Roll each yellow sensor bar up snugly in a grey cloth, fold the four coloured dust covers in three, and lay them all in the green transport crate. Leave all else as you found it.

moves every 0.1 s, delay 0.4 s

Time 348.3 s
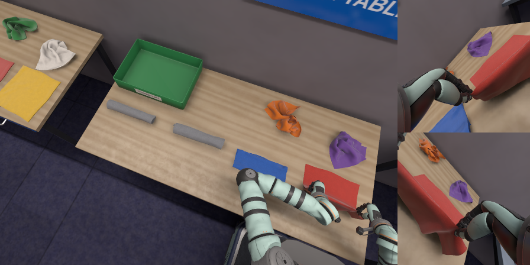C570 R675755249503600507538492592000t512528605i517539604m505538605e692759174 L627755272503600507462508408000t513465604i521458605m504466603e548720277

R498506490502500499500 L495506491
R497506490502500499500 L495506491502500499500
R497507490 L495506491502500499500
R496506491502500499500 L495506491502500499500
R496506491 L496506491502500500500
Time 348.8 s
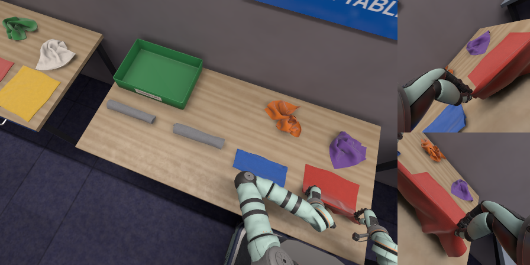C570 R673759244504599511538488592000t512528605i517539604m505538605e695759166 L624759267504599510462511408000t513465604i521458605m504466603e547724275

R497505493501500500500e507497492 L497505493502500500500
R498503495501500500500 L497504495
R499501497 L498501497
hold
hold
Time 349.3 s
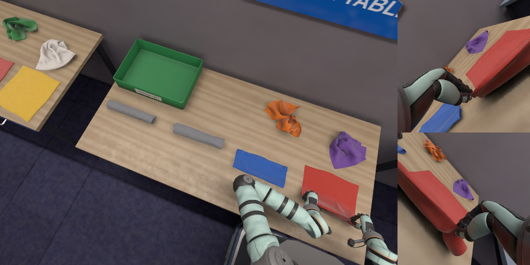C570 R671763240506599514537485592000t512528605i517539604m505538605e698759159 L622762263506599514462515409000t513465604i521458605m504466603e546729273

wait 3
R499500498 L498501498e500498501
R498502496501500499500 L498503496501500499500
R498504494 L497504494
R497505492 L496505492
R496506492501500500500 L496506492501500500500
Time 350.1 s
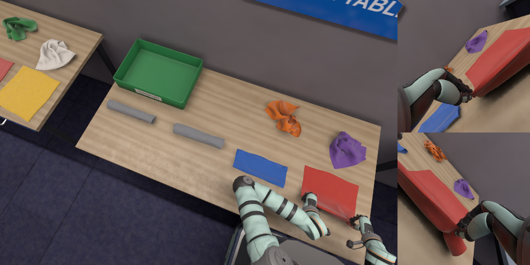C570 R671763239506599515538484591000t512528605i517539604m505538605e698758158 L622763262506599514462515409000t513465604i521458605m504466603e546729272

R496506492e498500488 L495506493502500500500
R497506492501500499500 L495507493502500499500
R497506492502500499500 L496507492
R497507492 L496507492501500499500
R497507492502500499500 L496507492502500499500
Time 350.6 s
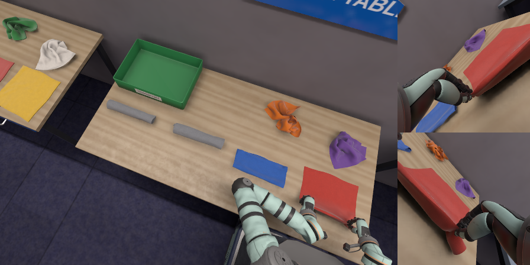C570 R669767236506598516537483591000t512528605i517539604m505538605e698758153 L620767259507598517462518409000t513465604i521458605m504466603e545732270

R497507492 L496507493
R497507492502500499500 L496507493502500500500
R496507493 L496507492502500499500e497510491
R497507493502500499500 L496506493502500499500e495511490
R498506493 L497505494e497507493
